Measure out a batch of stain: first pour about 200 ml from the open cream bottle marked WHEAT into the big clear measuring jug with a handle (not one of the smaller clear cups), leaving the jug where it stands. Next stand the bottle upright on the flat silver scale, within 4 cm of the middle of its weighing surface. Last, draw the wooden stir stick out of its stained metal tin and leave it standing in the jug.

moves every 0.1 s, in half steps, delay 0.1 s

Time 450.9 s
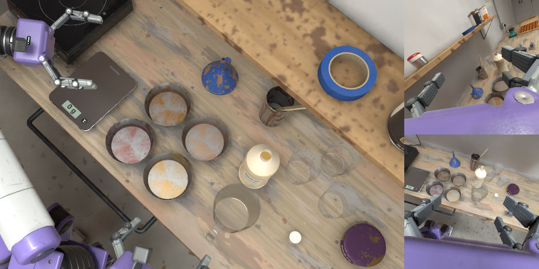C571 R492710268538573557581503441128e480728178 L451717369599507492490530405128e341775404

hold
R508508506500498500500
R520520515500496500496
R536536528500492500500
R553550540498488499494
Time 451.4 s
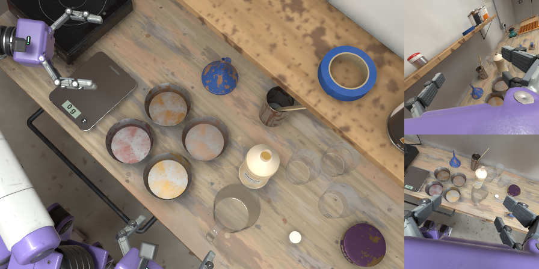C571 R496714271536573558583503444124e480730177 L451717369599507492490530405128e341775404

R561558545499488497500
R563560546501488498500
R563560546501486498500e507510503
R563562546499486497495e516504509
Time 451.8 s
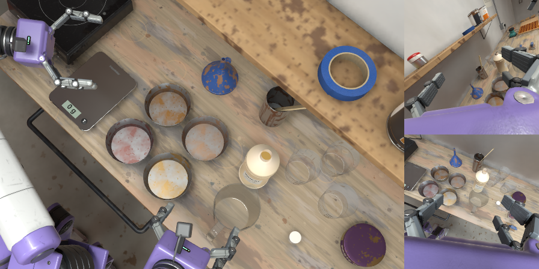C571 R510727281530574561588503453122e480732177 L451717369599507492490530405128e341774404

R564562549499488497500
R564562549501488498500
R562560548501488498497
R565560547499488497495e532488522
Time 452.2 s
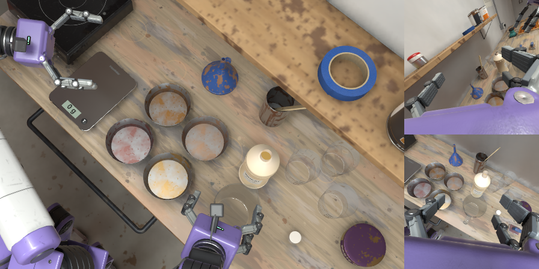C571 R523741292524574563593502463113e484730180 L451717369599507492491530405128e341774404

R565562547499488497500e537490526
R565562547501488498500e539488532
R562564548501488498500e540486534
R557566550499490497497
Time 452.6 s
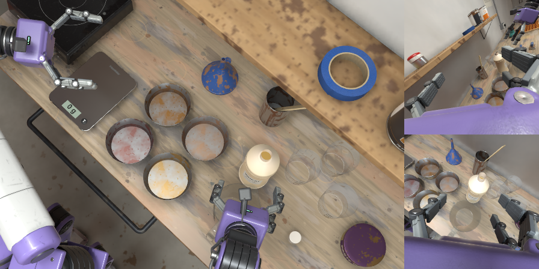C571 R537755303517574565596501473112e493727187 L451717369599507492491530405128e341774404

R544568549499494497500
R533568546501496498500
R521556537
R511540526
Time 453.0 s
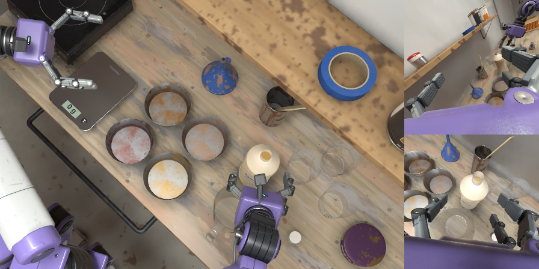C571 R545769312515574565597500477109e501724195 L451717369599507492491530405128e341774404

R503522514
R500508504
hold
R500500500
hold
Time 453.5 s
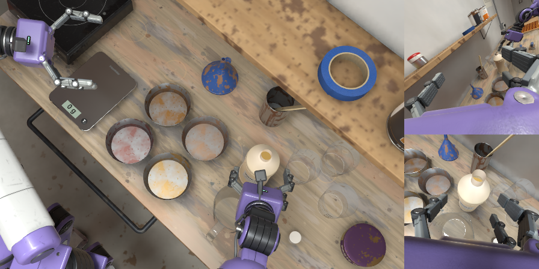C571 R545772314516574565597500477109e502724196 L451717369599507492490530405128e341775404

R501508507
R504518517
R507532529
R510542539
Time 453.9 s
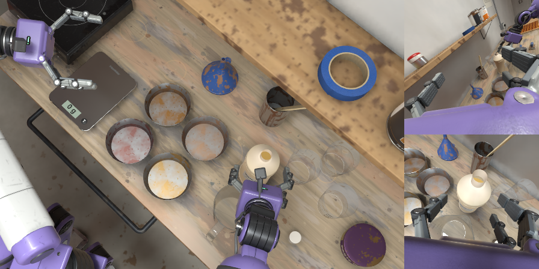C571 R546776318516574565597500477109e505723200 L451717369599507492490530405128e341775404

R511548541
R511548541
R508538534
R506526522
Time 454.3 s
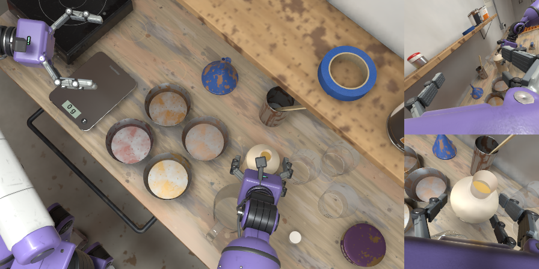C571 R548785327515574565597500477109e511723208 L451717369599507492490530405128e341774404

R502514512
R500506504
R500502500
R501500498500500500460
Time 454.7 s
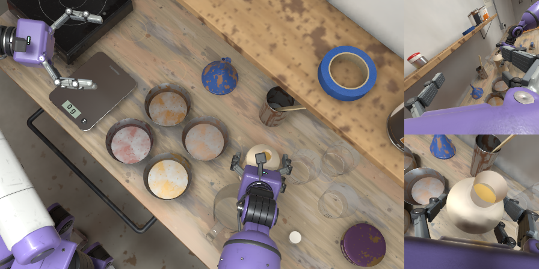C571 R549787328516574565597500476109e512723210 L451717369599507492490530405128e341775404

R500500500500500500460
R500500500500500500460
hold
R500500500500500500460
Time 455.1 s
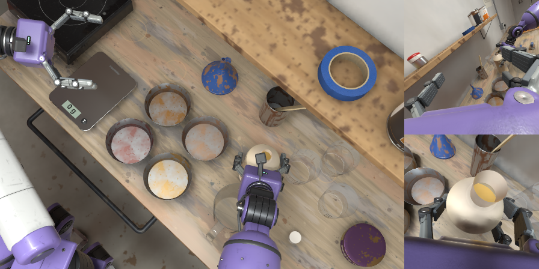C571 R549787328516574565597500477086e512723210 L451717369599507492490530405128e341775404

R498500499500500500460
R500500500500500500490
R500486500500500500490
R500464500500500500490
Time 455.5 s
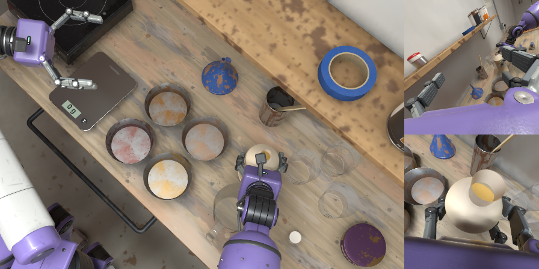C571 R549787328516574565597500477086e512723210 L451717369599507492490530405128e341775404

R499426502
R498398499
R498380499
R498378499502500501500
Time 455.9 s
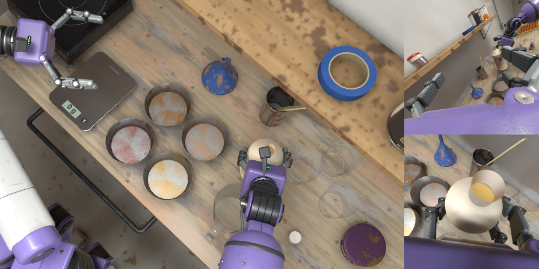C571 R549769328515575565597500477086e511722208 L451717369599507492490530405128e341775404

R489386495501504507500
R475396487502508516500
R460420481501512524500
R452454475500514530500
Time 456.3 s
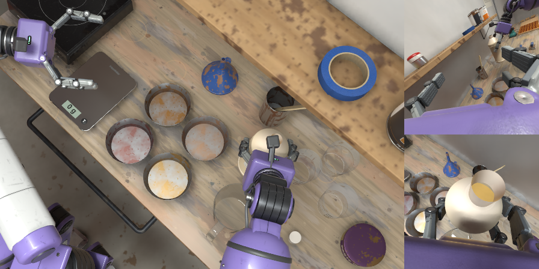C571 R544748325510577564595512471086e510720208 L451717369599507492490530405128e341775404

R450480475501514533500
R449492472500514535500
R448496474500516535500e488512477
R448496474499516534500
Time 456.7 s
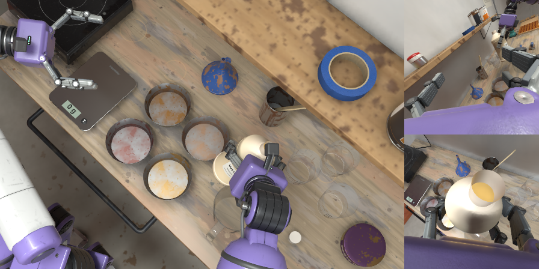C571 R533747319497577563585535460086e507721203 L451717369599507492490530405128e341775404

R446498473499514534500
R447508471499514534500
R449514472500516535500
R449520472500516537500
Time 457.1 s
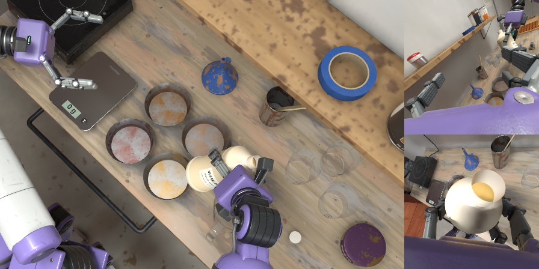C571 R521749314485575564568555451086e503724197 L451717369599507492490530405128e341775404

R449528472498514536500e476518468
R449536472498514536500
R451536473499514534500
R453538473499514534500
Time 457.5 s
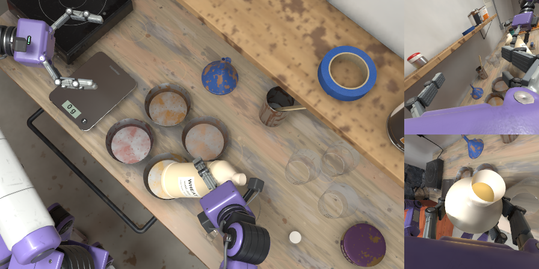C571 R510757308474570566546569444086e496727190 L451717369599507492490530405128e341775404

R461530479499512528500
R474520485499508519500
R487510490499504513500
R495502496
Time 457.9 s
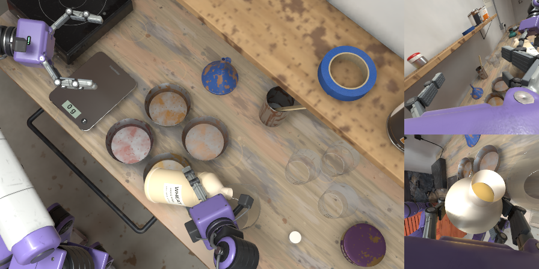C571 R504763305468566568531575441086e492729185 L451717369599507492490530405128e341775404

hold
hold
hold
hold
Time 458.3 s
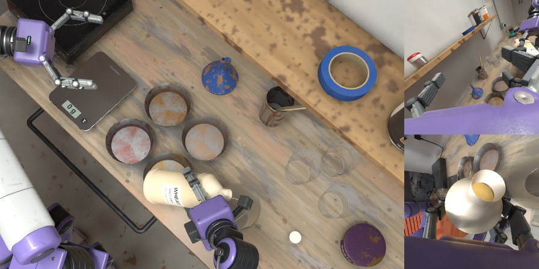C571 R504763305468566567531575441086e492729185 L451717369599507492490530405128e341775404

R498496499501500503500
hold
hold
hold
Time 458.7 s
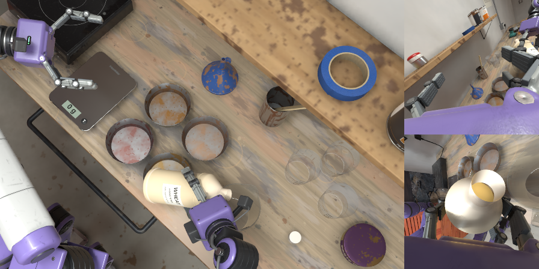C571 R504763305467566568531575441086e492729185 L451717369599507492490530405128e341775404

hold
hold
hold
hold
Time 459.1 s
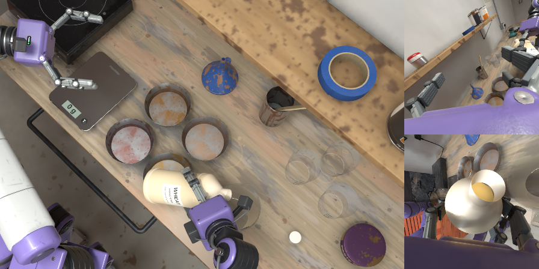C571 R504763305467566568531575441086e492729185 L451717369599507492490530405128e341775404

hold
hold
hold
R496496498504500517500
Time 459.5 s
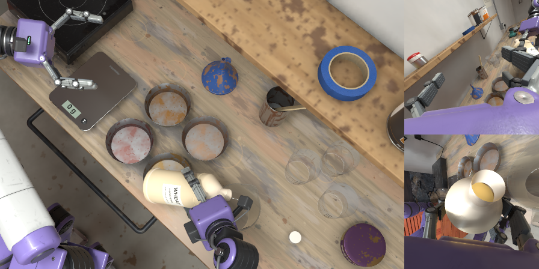C571 R504763305467566568531575441086e492729185 L451717369599507492490530405128e341775404

R494496500507500529500
R493498501506500531500e507512503
R495496502505500528500
R496498500507500525500
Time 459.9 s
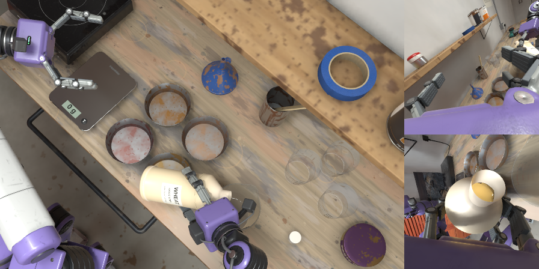C571 R502763305454554570514582445086e493730186 L451717369599507492490530405128e341775404

R496500498504500521500
R496500498503500514500
hold
R499498497501500503500
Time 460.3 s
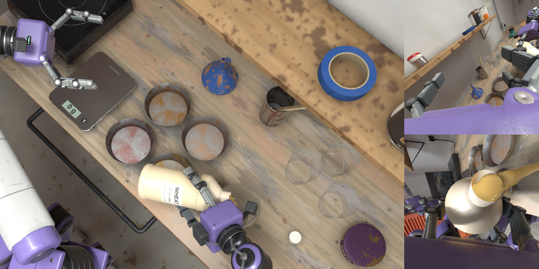C571 R502764305449548572506585447086e494731187 L451717369599507492490530405128e341775404

R499496497500500504500
hold
R500498500502500505500
R500498500502500505500
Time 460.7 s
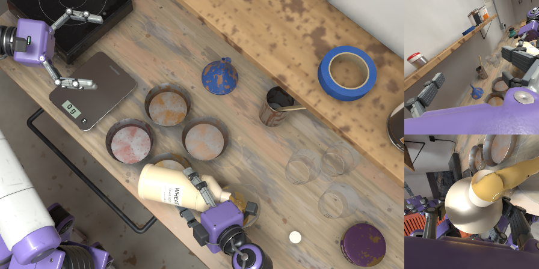C571 R502764305448547572504585448086e494731187 L451717369599507492490530405128e341775404

R498496499
R498494499500500504500
hold
R500496500500500504500
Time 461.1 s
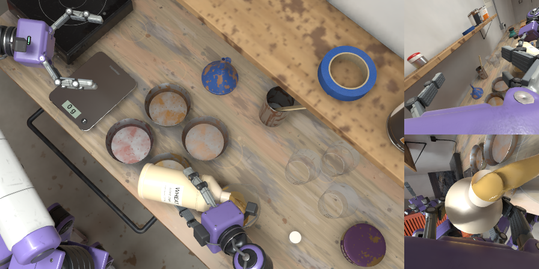C571 R502763305448545572502585448086e494731187 L451717369599507492490530405128e341775404

hold
R499494497502500505500
R499494497
hold
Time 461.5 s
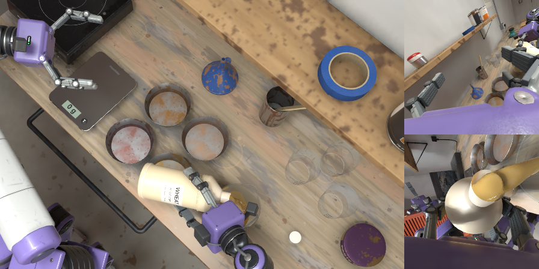C571 R502763305447544572501586449086e494731187 L451717369599507492490530405128e341775404

R500496500501500503500
R500496500500500504500
R500496500500500504500
R500496500500500504500
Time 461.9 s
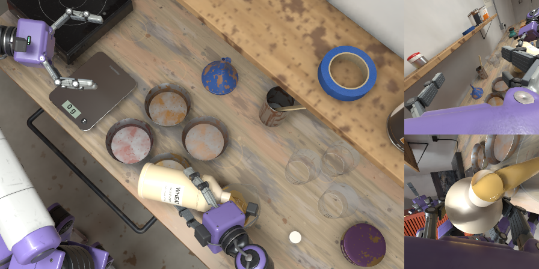C571 R502763305446543572499586449086e494731187 L451717369599507492490530405128e341775404

R500496500502500505500
hold
R499496497501500503500
R499494497500500504500
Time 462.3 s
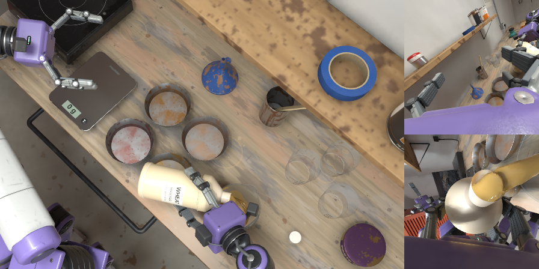C571 R502763305445541573498586449086e494731187 L451717369599507492490530405128e341775404

hold
hold
R500496500501500503500
R500496500502500505500
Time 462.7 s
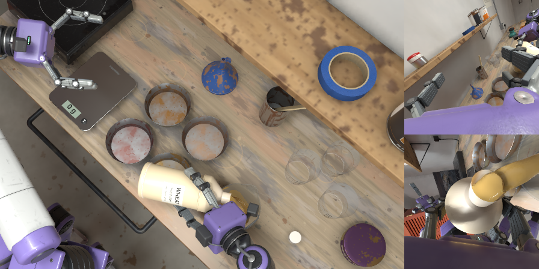C571 R502763305445541573497586449086e494731187 L451717369599507492490530405128e341775404

hold
R498498499500500504500
R498496499
R500496500501500503500
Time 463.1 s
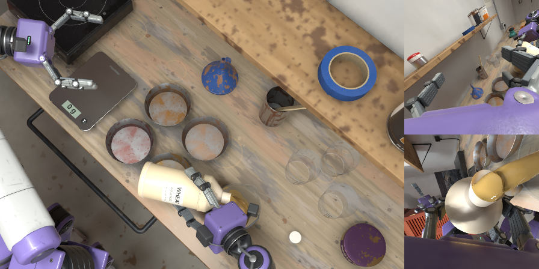C571 R502762305444539573495586450086e495731187 L451717369599507492490530405128e341775404

R500496500501500503500
R500496500500500504500
hold
R499500497499500493500
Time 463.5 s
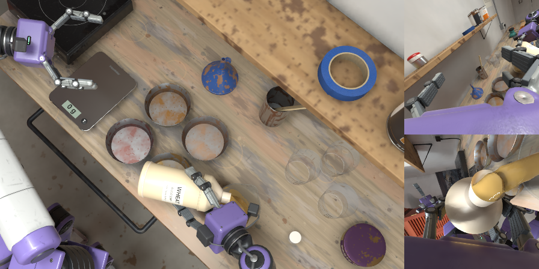C571 R502762305443538573493586450086e495731188 L451717369599507492490530405128e341775404

R499504497496500483500
R501502498496500479500
R503498499496500479500e495504496
R501496498495500481500
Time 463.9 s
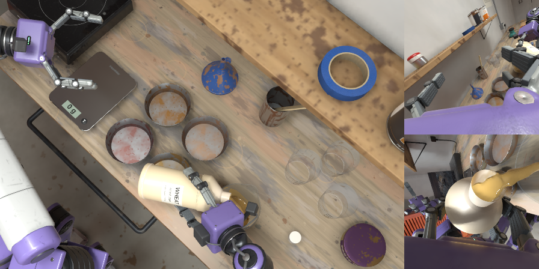C571 R502763305450549571507585447086e493730186 L451717369599507492490530405128e341775404

R503494499496500483500
R503494499498500490500
hold
hold
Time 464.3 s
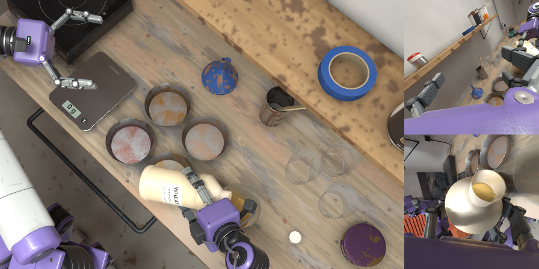C571 R502763305455555570515582445086e493730186 L451717369599507492490530405128e341775404

hold
hold
hold
hold
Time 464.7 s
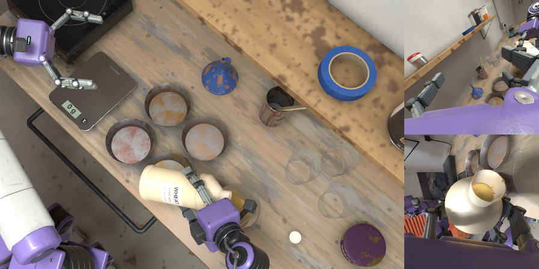C571 R502763305455555570515582445086e493730186 L451717369599507492490530405128e341775404

hold
hold
hold
hold
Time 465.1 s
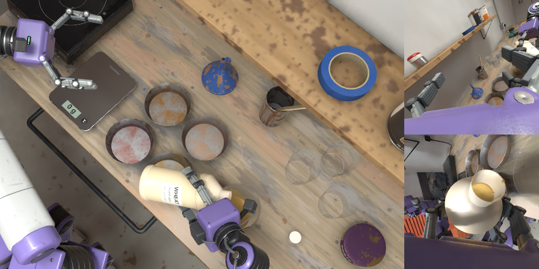C571 R503763305455555570515582445086e493730186 L451717369599507492490530405128e341775404

hold
hold
hold
hold
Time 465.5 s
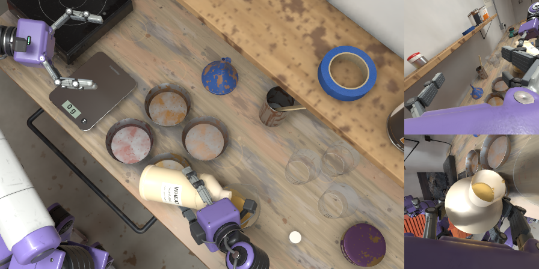C571 R503763305455555570515582445086e493730186 L451717369599507492490530405128e341775404

hold
hold
R489498511502496494500 L489498511497496503500
R476498527505490489500 L479494524495490507500
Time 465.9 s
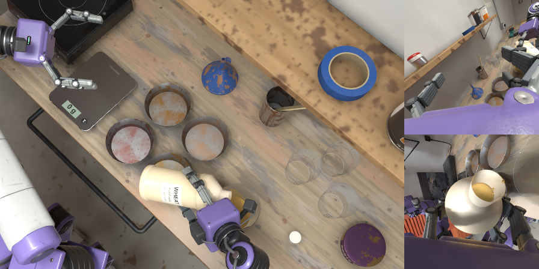C571 R502763306455555570517582446086e493730186 L451717370599508493491529405128e340774404

R462496543508484482500 L467492538491486511500
R454496552508480475500 L457490549487482516500
R452496558509480473500 L453488554484478517500
R452494558509480473500 L451488555484478517500
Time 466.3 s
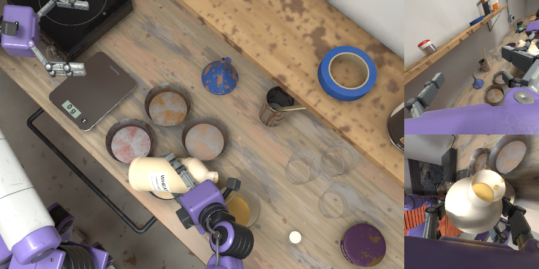C571 R492763317457560567539580454086e500726193 L442715380598518505502520402128e333767404

R452496558509478473500 L451488555486478518500
R452496558509478473500 L450486557486476518500
R451496560509478473500 L452486558486476518500
R451496560510480472500 L451488555486478518500
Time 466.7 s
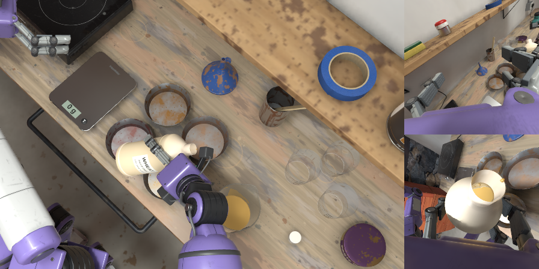C571 R482763330460565564563571468086e509722206 L431712392593532519516510402128e326758402

R448496563510480472500 L451488555486478518500
R447498564509478473500e536470589 L451488555486476518500
R444500570509478473500 L455490550486478518500
R443500574510478472500 L462490545487482514500
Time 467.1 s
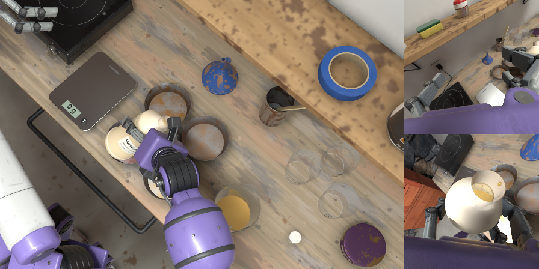C571 R470763345465569563581556484086e518715226 L421710404584547529531503405128e321749400

R438504576509478473500 L471492533492486510500
R435504581511480474500 L479494524495490507500
R433506582509480473500e496460637 L489498511498494504500
R433508582509480473500 L497500503
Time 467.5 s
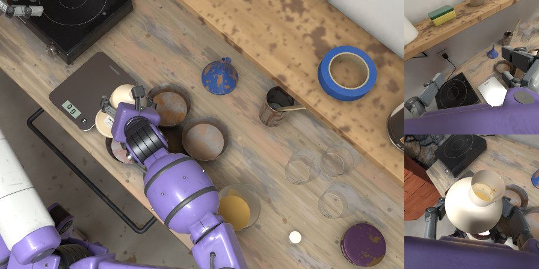C571 R456765362470572563593537501086e520707254 L416708410578553532538500408128e319744399

R432508584509480473500
R432510584509480473500e462474636 L501500498500500500500
R432508584509480473500e453476628
R435510581509480473500e443482619
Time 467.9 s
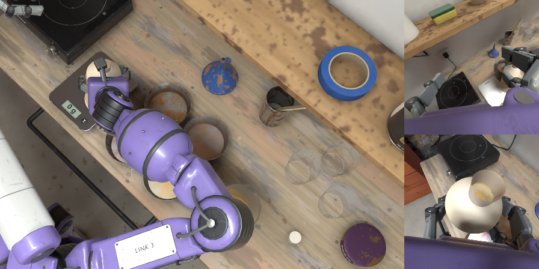C571 R441768381476574563597517518086e513702284 L416709410578553533539500408128e319744399

R441524573508482475500 L498498499
R452540562509486480500
R474550537505492489500
R495550513502498496500e492528534
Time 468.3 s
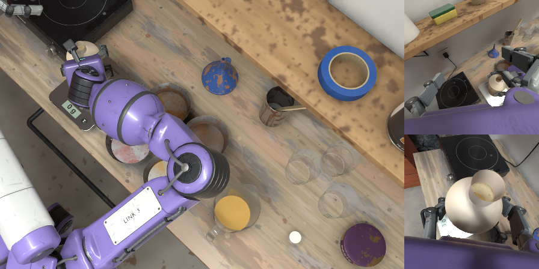C571 R430777394480574564596501528086e505704303 L416708410578553533539500408128e319744399

R504534500
R503518497501500498529
hold
R500500500
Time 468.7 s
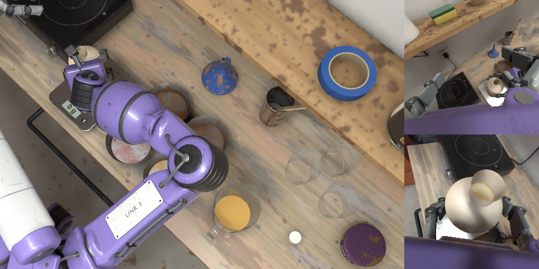C571 R430783394480574564596500529086e505708305 L416708410578553533539500408128e319744399

hold
hold
hold
hold
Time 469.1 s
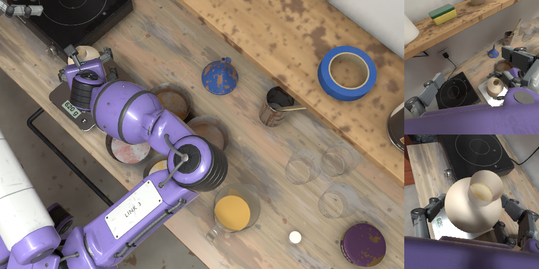C571 R430783394481574564596500529115e505708305 L416708410578553533538500408128e319744399

hold
hold
hold
R504484486500500500504
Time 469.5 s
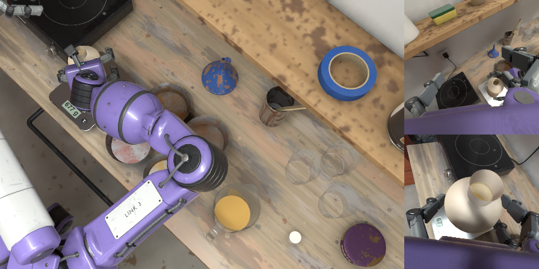C571 R430783394481574564596500529115e505708305 L416708410578553533538500408128e319744399

R509464469500500500511
R514442452e511456444
R518426442500500500513e510444426
R517412444
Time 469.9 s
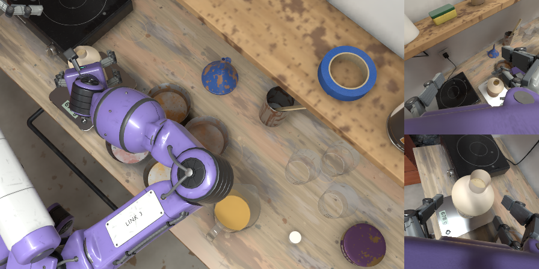C571 R433771384481574565596500528128e507699294 L416708410578553533538500408128e319744399

R515406450
R518404458500502500500e516484431
R530410460500506500492e524504434
R557432463503516503500e524506423
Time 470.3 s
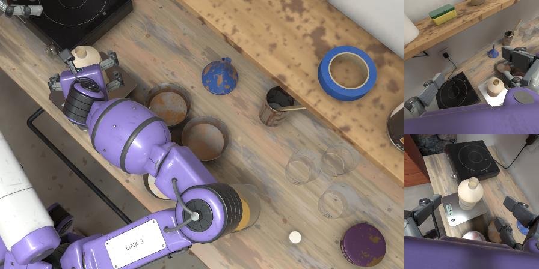C571 R438751374482573566597500526128e511695277 L416708410578553533538500408128e319744399

R582456465507524505484e529518415
R598480470510530508500
R604500474510534508479
R607508478510534508500
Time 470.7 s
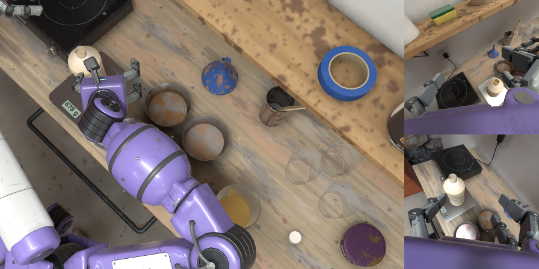C571 R458745367493568573600505505104e517700258 L416708409578553533538500408128e319744399

R606508480510534508493
R605506477510536507500e507528427 L500500500
R605506477510536507491e501522431
R603506476510534507500
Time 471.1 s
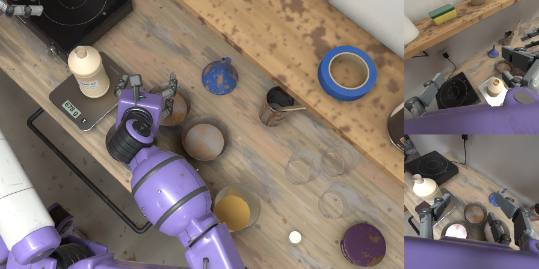C571 R481747362509562578597511479089e519707242 L416708410578553533538500408128e319744399

R605506477510534507491
R606506475510536507500
R606506475510536508492
R605506477510536508500
